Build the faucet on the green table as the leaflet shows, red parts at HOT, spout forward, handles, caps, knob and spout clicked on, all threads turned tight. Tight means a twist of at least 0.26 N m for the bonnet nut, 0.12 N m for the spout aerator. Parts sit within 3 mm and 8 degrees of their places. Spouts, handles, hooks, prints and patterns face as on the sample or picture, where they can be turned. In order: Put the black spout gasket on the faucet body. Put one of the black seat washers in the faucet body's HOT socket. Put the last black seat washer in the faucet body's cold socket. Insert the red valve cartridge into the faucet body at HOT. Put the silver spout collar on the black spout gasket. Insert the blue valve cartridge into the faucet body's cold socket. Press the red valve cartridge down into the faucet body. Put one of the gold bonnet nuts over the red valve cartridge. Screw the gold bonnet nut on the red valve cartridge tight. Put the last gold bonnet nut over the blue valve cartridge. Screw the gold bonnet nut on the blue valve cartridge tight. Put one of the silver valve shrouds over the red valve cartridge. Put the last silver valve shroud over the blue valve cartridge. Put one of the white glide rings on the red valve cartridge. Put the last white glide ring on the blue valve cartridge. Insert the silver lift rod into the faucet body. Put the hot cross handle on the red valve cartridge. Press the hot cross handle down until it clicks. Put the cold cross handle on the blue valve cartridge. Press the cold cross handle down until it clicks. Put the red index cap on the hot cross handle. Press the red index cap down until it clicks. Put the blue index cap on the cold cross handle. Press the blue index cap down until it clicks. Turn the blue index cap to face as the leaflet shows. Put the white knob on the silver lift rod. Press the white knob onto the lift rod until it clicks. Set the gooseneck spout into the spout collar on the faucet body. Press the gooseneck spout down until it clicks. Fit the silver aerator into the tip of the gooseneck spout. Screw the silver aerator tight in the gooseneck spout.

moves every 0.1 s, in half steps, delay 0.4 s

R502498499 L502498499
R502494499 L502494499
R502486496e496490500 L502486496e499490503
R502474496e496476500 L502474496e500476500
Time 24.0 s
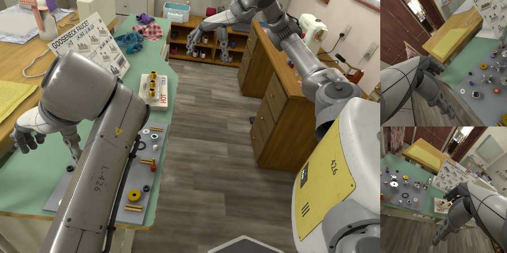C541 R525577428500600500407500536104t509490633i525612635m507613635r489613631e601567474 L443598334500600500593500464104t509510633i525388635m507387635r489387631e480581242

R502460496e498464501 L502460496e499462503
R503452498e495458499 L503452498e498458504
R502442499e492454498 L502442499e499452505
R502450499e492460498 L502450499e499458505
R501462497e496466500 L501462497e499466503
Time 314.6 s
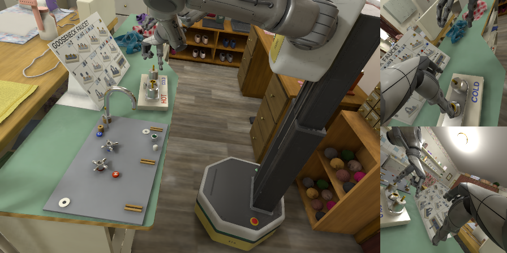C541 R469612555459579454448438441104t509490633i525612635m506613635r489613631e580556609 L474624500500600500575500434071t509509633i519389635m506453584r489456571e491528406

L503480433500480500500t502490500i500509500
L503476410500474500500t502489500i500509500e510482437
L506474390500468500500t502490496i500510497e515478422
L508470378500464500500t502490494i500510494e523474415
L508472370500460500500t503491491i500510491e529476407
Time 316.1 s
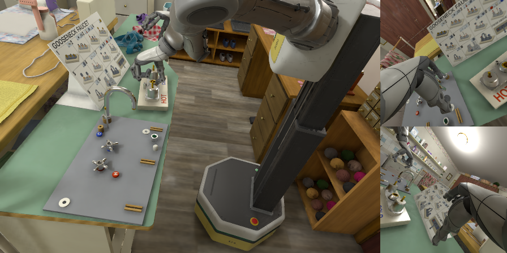C541 R469612555459579454448438441104t509490633i525612635m506613635r489613631e580556609 L476611432500600501600500500031t514483625i517418624m507453580r489456571e511517354

L501592502t500501500i500501500m500500501r500500501e471562526
L504566500t500499500i500498500m500500501r500500501
L505544497
L503522498i500499500
hold
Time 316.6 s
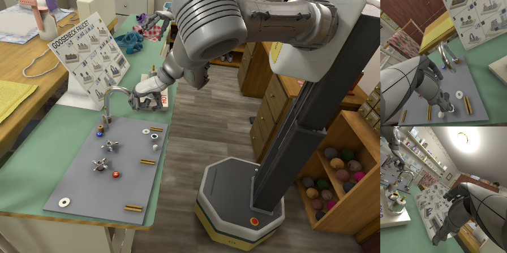C541 R469612555459579454448438441104t509490633i525612635m506613635r489613631e580556609 L476632417501600500599499517023t515478622i517423623m507453579r489456571e512530349

L500500500
hold
hold
hold
L503516498
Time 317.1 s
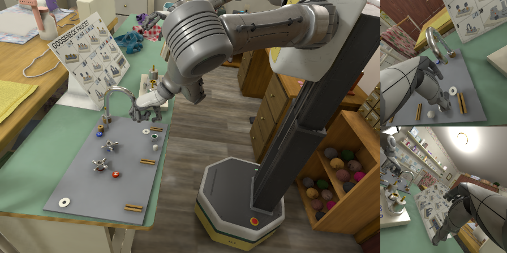C541 R469612555459579454448438441104t509490633i525612635m506613635r489613631e580556609 L477643417500600500599500517023t515477622i517422623m507453580r489456572e509538352

L503536498
L503550498
L502552499e499550503
L502540499e503548501
L503528498e499528505
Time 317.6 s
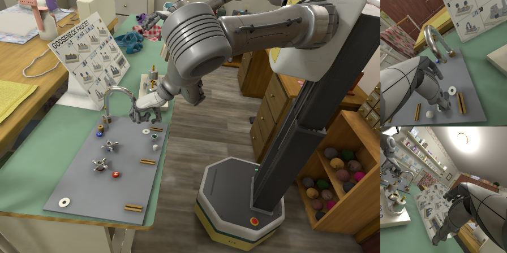C541 R469612555459579454448438441104t509490633i525612635m506613635r489613631e580556609 L477646417500600500598500517023t515477622i517422623m507453580r489456572e509539352

Le497510506
L503502501
Li500500501
hold
Lt500499500
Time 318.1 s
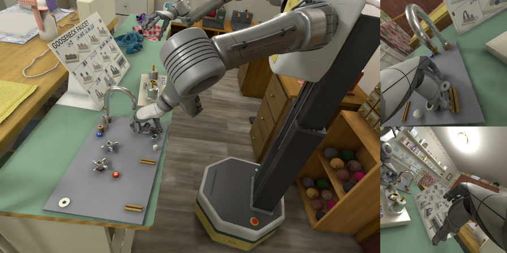C541 R469612555459579454448438441104t509490633i525612635m506613635r489613631e580556609 L477657417500600500599500517023t515477622i517422623m507453580r489456572e509550353

Lt501495501i501504501
hold
L503500498t501495500i501505500
Lt501495499i500505500
Lt501495499i500505500
Lt501495500i500504500
Lt501496500i501504500
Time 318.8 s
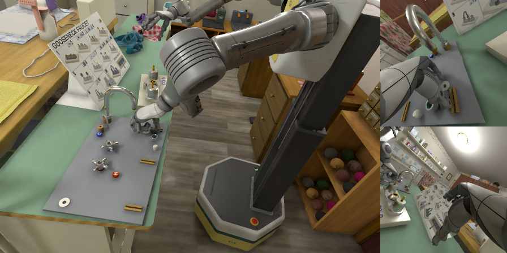C541 R469612555459579454448438441104t509490633i525612635m506613635r489613631e580556609 L477657417500600500598500517018t516473623i518424623m507453580r489456572e509550353

Lt499500500i500501500
L502502499t500497499i501504499m500500498r500500498
Lm500500496r500500497
Lt500495499i500505499r500500497
Lm500500497r500500497
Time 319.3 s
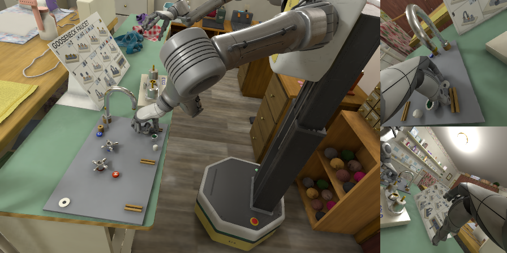C541 R469612555459579454448438441104t509490633i525612635m506613635r489613631e580556609 L477657417500600500599500517010t517467622i518429624m507453580r489456572e509550353

Lm500500497r500500497
Lt500495499m500500497r500500497
Lt500495499m500500497r500500497
Lt500495499m500500497r500499497
hold
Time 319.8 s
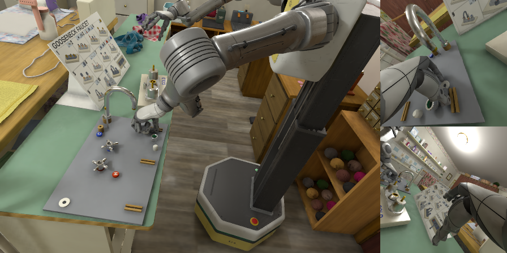C541 R469612555459579454448438441104t509490633i525612635m506613635r489613631e580556609 L477657417500600500599500517010t517468622i518430623m507453576r489456568e509550353

Lm500499498r500499498
hold
hold
L502478499
L502454499
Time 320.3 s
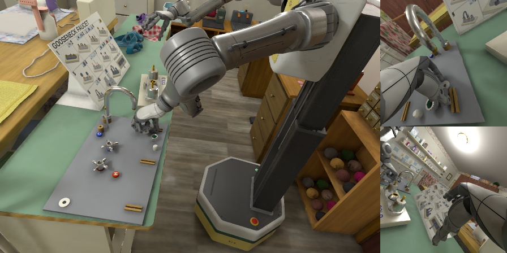C541 R469612555459579454448438441104t509490633i525612635m506613635r489613631e580556609 L477657417500600500599500517010t517467622i518430623m507452570r489455562e509550353

L502428499e506450487
L502408499r500499500e511434482
L503388501m500500501r500499501e517422481
L507380508500502500500e521422481
L524392533498510501500t500495499i501505498e510440497
L540416558497520499500m500500499e493458516
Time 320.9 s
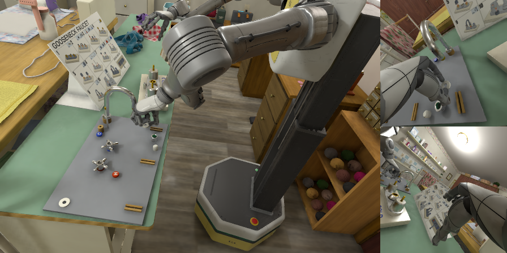C541 R469612555459579454448438441104t509490633i525612635m506613635r489613631e580556609 L477645417500600500599500517009t517467622i518430624m507452570r489455562e510544351

L541452562499522498500r500500499e481476527
L534480554500518500500
L529494550500516500500
L530498552502516499500t500497499i500503499m500500501r500501501e467482551
L523496563502522499500m500500502r500501502e459444584
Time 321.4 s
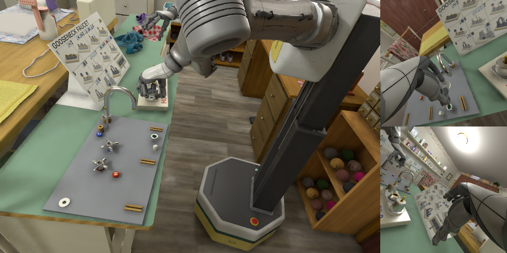C541 R469612555459579454448438441104t509490633i525612635m506613635r489613631e580556609 L483619426500600500600500506009t517467623i518431624m507452570r489454563e512526349

L508496593500532500500m500500503r500501502e453452602
L486500612497536499500r500500502e455480598
L462506610499536498500e466498580
L447510596502532499500t501496499i501504499e474502571
L451512575503526501500i501505498m500500499r500500499e480508553
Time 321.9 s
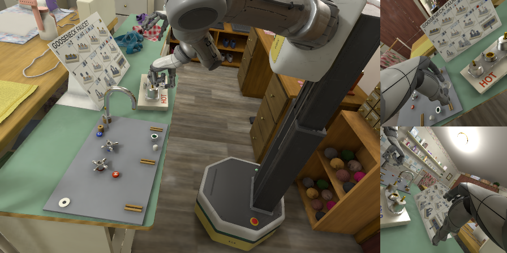C541 R469612555459579454448438441104t509490633i525612635m506613635r489613631e580556609 L489618441500600500599500489009t517467622i518430624m507452571r489455563e505521361

L466516550503518501500t501495498e485518539
L484526521i501506498m500500498r500500498e489526518
L495524503503502501500m500500498
L501514497i500505499
L501502497t500496499i500504499m500500501
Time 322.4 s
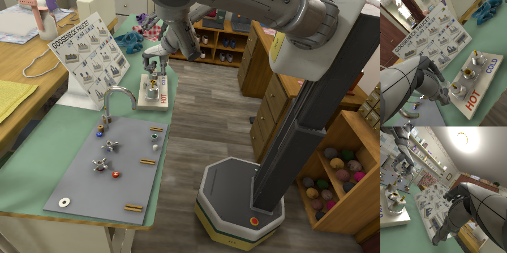C541 R469612555459579454448438441104t509490633i525612635m506613635r489613631e580556609 L478621467500600499592499461009t517467622i518431624m507452572r489455564e497518383

Lr500500501
Lm500500502r500500502
hold
hold
L501506497
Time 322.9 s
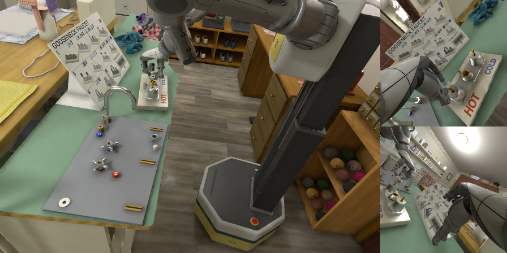C541 R469612555459579454448438441104t509490633i525612635m506613635r489613631e580556609 L477625469500600500591500459009t517467622i518430624m507452571r489455563e495522385

L501516497
L501520497
L501518497
L501512497
L502508496
L503504498
